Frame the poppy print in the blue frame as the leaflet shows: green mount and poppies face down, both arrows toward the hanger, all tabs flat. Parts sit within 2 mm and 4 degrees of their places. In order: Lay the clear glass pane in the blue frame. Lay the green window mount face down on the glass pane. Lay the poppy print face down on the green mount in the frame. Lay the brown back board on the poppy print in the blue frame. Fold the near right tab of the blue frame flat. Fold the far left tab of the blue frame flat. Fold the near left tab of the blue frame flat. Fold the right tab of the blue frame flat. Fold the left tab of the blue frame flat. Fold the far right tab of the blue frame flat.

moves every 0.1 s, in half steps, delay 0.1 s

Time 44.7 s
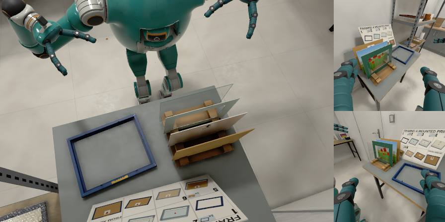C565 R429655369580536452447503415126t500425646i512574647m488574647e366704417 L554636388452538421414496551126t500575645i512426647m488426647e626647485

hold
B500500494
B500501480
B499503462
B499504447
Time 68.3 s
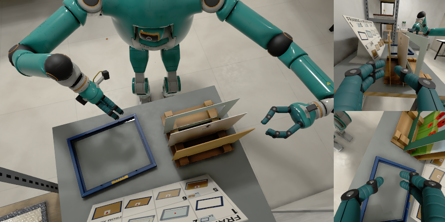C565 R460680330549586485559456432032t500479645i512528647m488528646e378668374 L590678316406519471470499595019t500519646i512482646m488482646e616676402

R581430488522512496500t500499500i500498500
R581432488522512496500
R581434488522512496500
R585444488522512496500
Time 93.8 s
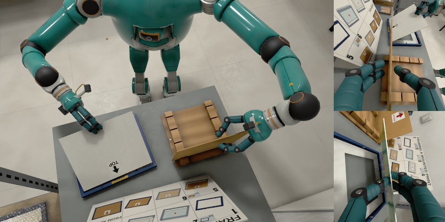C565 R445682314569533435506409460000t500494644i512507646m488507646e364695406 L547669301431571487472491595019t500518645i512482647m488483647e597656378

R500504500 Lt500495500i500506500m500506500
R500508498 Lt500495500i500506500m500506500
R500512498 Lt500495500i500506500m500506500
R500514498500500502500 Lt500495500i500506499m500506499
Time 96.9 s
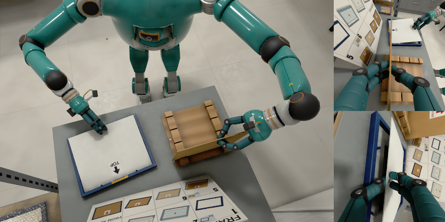C565 R443705322563550440531414460000t500492646i512506646m488506645e361694413 L547669301431571487472491595000t500509645i512494646m488494646e597656378

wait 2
Rt500501500i500504500m500505500
Rt500501500i500507499m500507499
Rt500501500i500508500m500508500
Ri500508499m500508499
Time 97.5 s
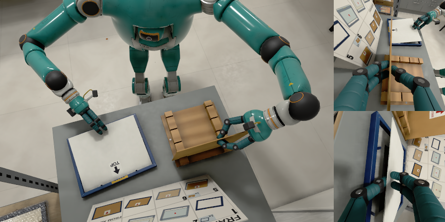C565 R443705322563550440531414461002t500492646i512511645m488511645e361694413 L547669301431571487472491595000t500509645i512494646m488494646e597656378

Ri500511501m500511501
Ri500512502m500513502
Ri500514502m500514502
Ri500513501m500513501
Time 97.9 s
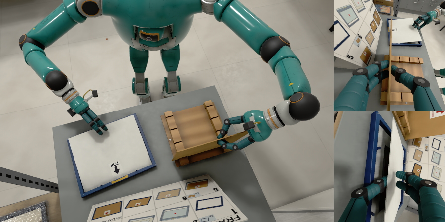C565 R443705322563550440531414460014t500492646i512523647m488524646e361694413 L547669301431571487472491595000t500509645i512494646m488494646e597656378

Ri500512500m500512500
Ri500512500m500512500
Ri500509500
hold
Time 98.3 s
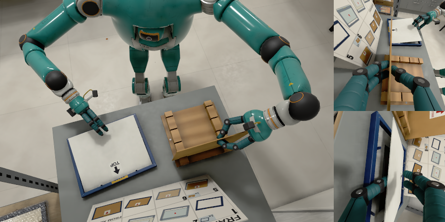C565 R443705322563550440531414460029t500492646i512538647m488539647e361694413 L547669301431571487472491595000t500509645i512494646m488494646e597656378

Ri500503499
R500500500505500503500
R500500500510500508500
R502500498515500515500
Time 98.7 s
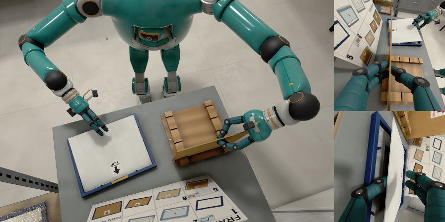C565 R443705322562552441533415459032t500492646i512542646m488541647e361694413 L547669301431571487472491595000t500509645i512494646m488494646e597656378

R502502498521500522500
R502502500525500526500
R500502500528500527500
R498502502526500528500
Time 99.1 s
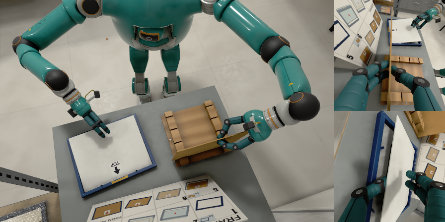C565 R443706321552570451546429446032t500493646i512542646m488541647e362686403 L547669301431571487472491595000t500509645i512494646m488494646e597656378

R499502506526500528500
R492498520521500522500
R486490535513500514500
R482478544
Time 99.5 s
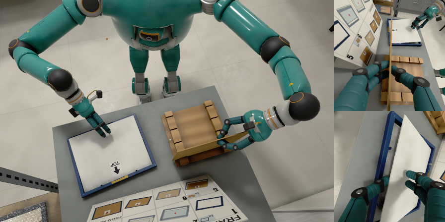C565 R441706325537585463556448436032t500493646i512542646m488541647e365679393 L547669301431571487472491595000t500509645i512494646m488494646e597656378

R482468544498500498500m500501500
R488466533495500495500i500501501m500502500
R493472518495498493500
R497484507i500501500m500502500
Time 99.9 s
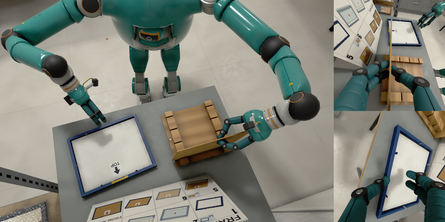C565 R438699333539584462556446437033t500493646i512543647m488542647e360674398 L547669301431571487472491595000t500509645i512494646m488494646e597656378

hold
Ri500501500
hold
Rt500487500i500496500m500496500
R498494500496498499500t500483500i500488500m500488500 L500492500
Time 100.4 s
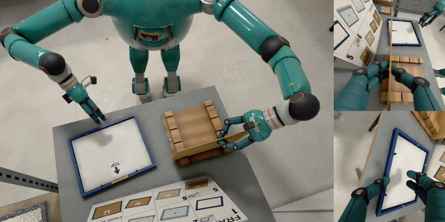C565 R438698333540583462555445438035t500492646i512544647m488544647e359673400 L547669301431571487472491595000t500509645i512494646m488494646e597656378

R496488501491494498500i500488500m500488500 L502482498
R492480502485488497500i500488500m500488500 L500464498500498502500
R490472502477482496500i500492500 L496454499
R489466504473480495500t500504498i500498499m500498499 L485452499503500507500
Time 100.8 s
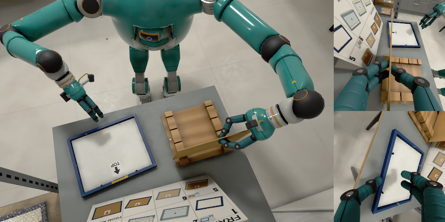C565 R437695333544579457558439446037t500476646i512531647m488530647e358672403 L547664301431571486471490595000t500508644i512494646m488494646e596654377

R487464505472478493500t500499500i500497500m500497500 L472458501507502515500
R486464503470478494500t500501499i500497499 L454466505511502524500
R486464503470478494500t500505498i500494499m500494499 L443472509514504530500
R488464502472478493500t500510497i500492498m500492498 L437476510515504534500
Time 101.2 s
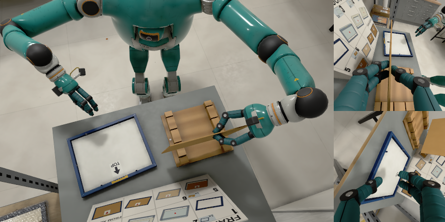C565 R434687334555567450562427470032t500477645i512527646m488527647e354674412 L540655302422562491474481595000t500508644i512494646m488494646e592651374

R486464501472478493500t500498501i500501501m500499500 L435476511515502536500
R486464501470478494500t500493502i500500501m500500501 L433476511517502533500
R486462503470478494500 L433476511517504533500
R486462503470478494500 L431480511515504536500
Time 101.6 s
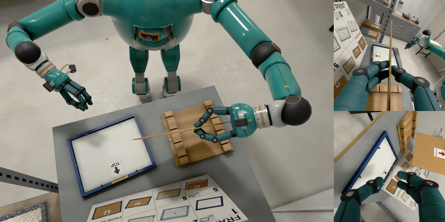C565 R432679334566553447561421497029t500477645i512524646m488524646e355683418 L525649304409541498482465592000t500508644i512494646m488494646e589656372

R486464503470476494500 L431482513515502536500
R488466500470478494500 L429488514515502534500
R488462500470478494500 L425494514515502534500
R486462503470478494500 L421500515515502536500e475556499
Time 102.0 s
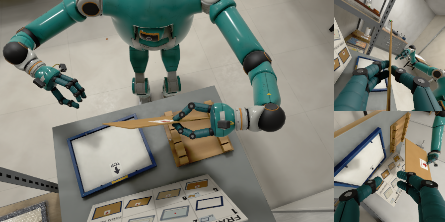C565 R429670334577538449555420524031t500476645i512523646m488523647e358691419 L510645306402517503495452588000t500508644i512494646m488494646e584665370

R486464503470478494500 L421502515515502536500
R488464500471478496500 L421504515515502536500
R488464500471478496500 L422504517515502534500
R486462501470478494500 L422502517515502534500
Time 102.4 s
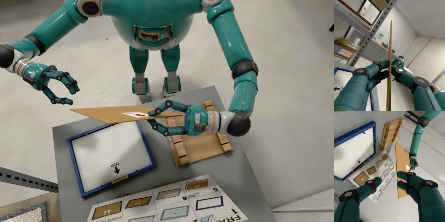C565 R426662335587524456545426549031t500475645i512523646m488523647e362697416 L492645309401491505510444582000t500508644i512494646m488494646e577678370

R486464501472478493500 L423502515515502534500
R488466500473478495500 L437502512512502528500
R490468500475480495500 L455500509508502519500
R492474500481486496500 L476500505504500511500
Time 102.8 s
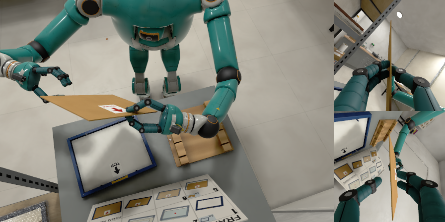C565 R424654335594511467532437570031t500475645i512523646m488523647e366700409 L478645312405469505523440577000t500508644i512494646m488494646e566690371

R494484501489492496500 L490502502
R498494500496496499500
R500498500498498500500
hold
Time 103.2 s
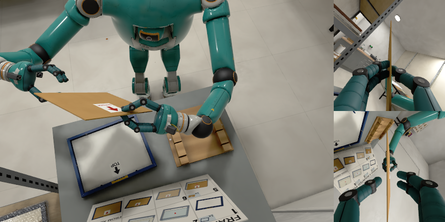C565 R423651335596507472527442577031t500475645i512523646m488523647e368700405 L476645313406466504525440576000t500508644i512494646m488494646e562692372

hold
R507504497500500498500t500505500i500496500m500495500
R519506492501498496500
R530510488501498494500t500505500i500495500m500495500
R538512487501498494500t500505500i500495500m500495500
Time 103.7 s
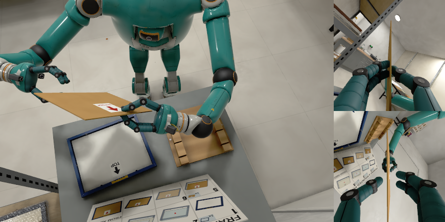C565 R425652334596506473525441577025t500479645i512521646m488520647e370701404 L475645313406466504525440576000t500508644i512494646m488494646e562692372

R544510485t500504500i500495500m500495500e512510489
R544504487500500498500t500505500i500495500m500495500
R535502491t500505500i500495500m500495500
R527500493t500504500i500495500m500495500
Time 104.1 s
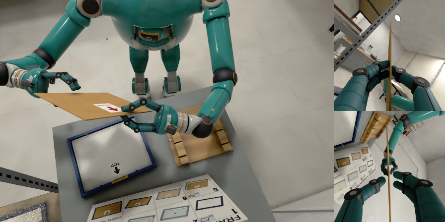C565 R434654332596503474523440577014t500484645i512515646m488515647e373703401 L476645313406466504525440576000t500508644i512494646m488494646e563692372

R515500495t500505500i500495500m500495500
Rt500505500i500495500m500495500
Rt500505500i500495500m500495500
Rt500502500i500495500m500495500
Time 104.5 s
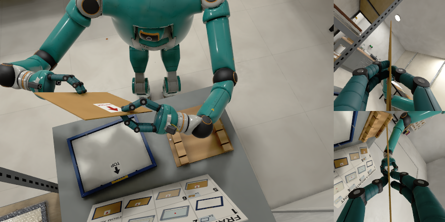C565 R438654331596503474523440577002t500490645i512510647m488509647e374703400 L476645313406466504525440576000t500508644i512494646m488494646e563692372

Rt500504498i500497498m500496498
Rt500513493i500491495m500490495
Rt500521488i500486492m500485491
Rt500522487i500484492m500483491
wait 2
R500500498t500521488 L502500500t500489495i500508497m500508497
R501502496 L504500497t500501500i500501500m500501500
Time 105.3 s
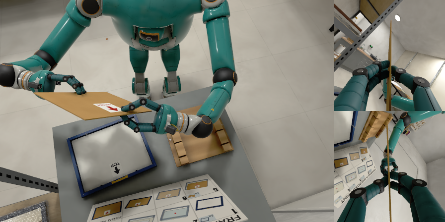C565 R438654331596503474523440577000t500492645i512507646m488506646e374703400 L475645313406466504525440576000t500509645i512494646m488494646e562692372

R503502493 L505502493t500502500i500499500m500499500
R505502493 L506502491t500502500i500497500m500497500
R504504491 L515500485t500502499i500496499m500496499
R506504489 L526494479t500508500i500490500m500490500
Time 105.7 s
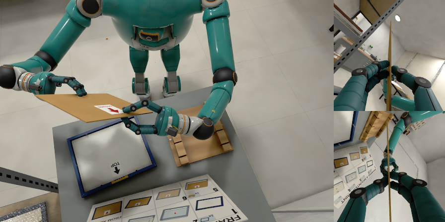C565 R438654329596503474523440577000t500492645i512507646m488506646e374703399 L477646311406466504525440576003t500511645i512491646m488492646e562692371

R506502491504502497500 L543488469500500498500t500516500i500484500m500483500
R505500493509506496500 L555486467497500496500t500513501
R505502493519510494500 L556490475490500490500i500491500
R505502495525512493500 L550496486484500483500
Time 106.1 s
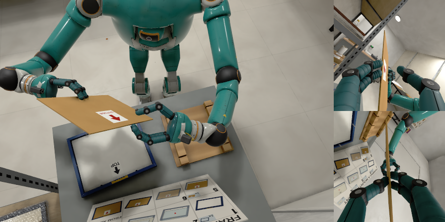C565 R439655327596503471524436573000t500493644i512507646m488506646e375704399 L486643305405468505524441577032t500525645i512477646m488476646e564687369

R503502495529514490500 L544502496479498478500
R504500497533516490500 L541506502475498474500
R506500497533518490500t500519489i500482491 L540508505474500472500
R506502497531518490500 L540508505474500470500
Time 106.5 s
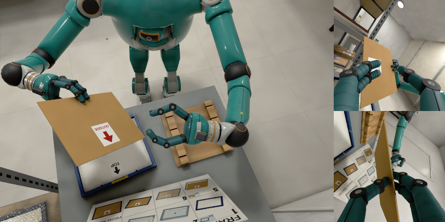C565 R440655326592505462526420554000t500493644i512508646m488507646e372702402 L496644304401486508514451586035t500527646i512474646m488474646e570679368

R503502495531516490500 L540508505474498470500
R503502495533516490500 L538508507474498472500
R505504493533516490500 L536510507474500472500
R506508491533516490500 L532510506474500472500
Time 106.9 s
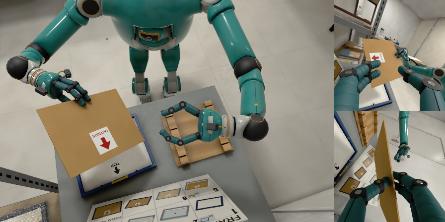C565 R441656325587509452525408529000t500493644i512508646m488507646e367699406 L504647306401508508504466594035t500527646i512474646m488474646e577671368

R508514486531516490500 L523516506474498472500
R511522484531518490500 L516522507474498472500
R510524480533518490500 L509526506474500472500
R510524480533516490500 L503528507474500472500
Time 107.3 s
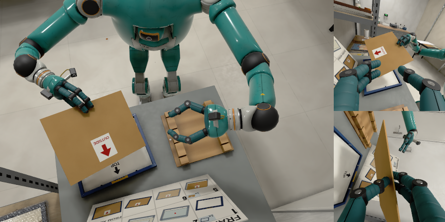C565 R443660321581515444521402504000t500493644i512508646m488507646e363693407 L509651307405530503498484599035t500527646i512474646m488474646e583667370

R510524478531516490500 L503528507474498472500
R510524480531516492500 L503530507475498474500
R510524480533518490500 L503528507474498472500
R510524480531518490500 L503530507476498472500
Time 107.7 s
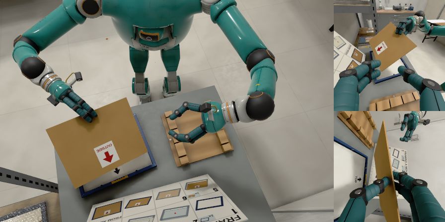C565 R445665317576524439513403478000t500493644i512508646m488507646e361688405 L510658308413549495496504600035t500527646i512474646m488474646e587665372

R509520484525514493500 L503526507477500474500
R506514487519510494500t500518491m500482491 L503526506477500476500
R502508491511506496500 L503520506482500483500
L501514504489500488500
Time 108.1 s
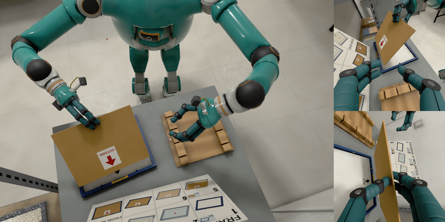C565 R447669313571531437505408460000t500493644i512508646m488507646e362685402 L511664310424563485498521598035t500527646i512474646m488474646e591663374

hold
L500500500498500498500
hold
L500500500
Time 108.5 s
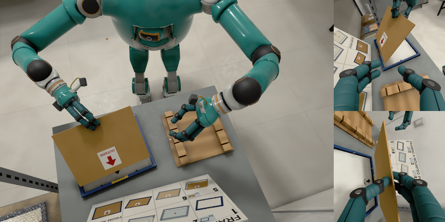C565 R447670313571531437505409460000t500493644i512508646m488507646e362684401 L511665310426565482499525597035t500527646i512474646m488474646e592663374

hold
R500502500 L498502502497500496500
R502506498 L498506502492500491500
R503514493 L496510503487498486500
R502518491 L495514505482498479500
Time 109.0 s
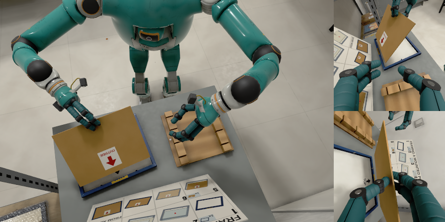C565 R447670313571531437505409460000t500493644i512508646m488507646e362685401 L511666310428567481499527596035t500527646i512474646m488474646e592662374

R504522491500502498500 L495516505477498476500
R504522491i500481490m500482490 L495518505475500474500
R504518491502500498500 L493518505475500474500
R502514491 L493518505477498474500
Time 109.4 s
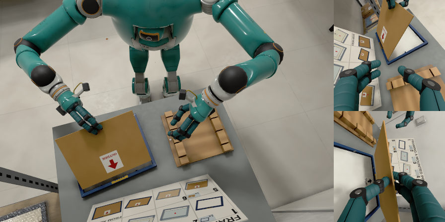C565 R448675311571531437504409460000t500493644i512508646m488507646e363688401 L510670311440574469504542591035t500527646i512474646m488474646e593660375

R501508496 L493520505476498472500
L493520505476498472500
R500500500 L493520507475498474500
L493518507475500474500
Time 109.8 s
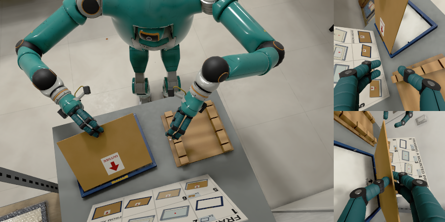C565 R448677310571531437503409459000t500493644i512508646m488507646e364689401 L509674311456578455513555582035t500527646i512474646m488474646e593658375

L495518505477500474500
L494518503479498476500
L494514503484498483500
L496508503490500490500
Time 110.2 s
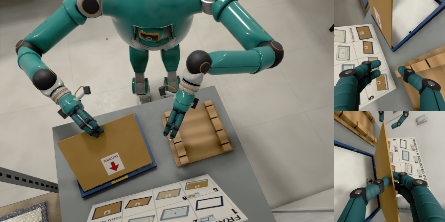C565 R448677310571531437503409459000t500493644i512508646m488507646e364689401 L508678312472576441525565572035t500527646i512474646m488474646e591657373

L498504502
L500500502498500498500
L500500500
hold
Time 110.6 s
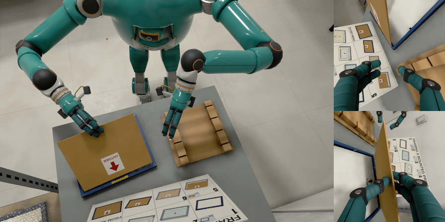C565 R448677310571531437503409459000t500493644i512508646m488507646e364689401 L508679312475574437528567568035t500527646i512474646m488474646e590657373

hold
R500502500
R500504500
R500508498
R500510498
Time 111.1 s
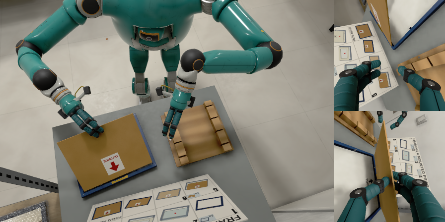C565 R448677310571531437504409459000t500493644i512508646m488507646e364689401 L508679312475574437528567568035t500527646i512474646m488474646e590657373

R500512498498502500500
R500512498498502502500
R502510502499500504500
R503512506497500507500
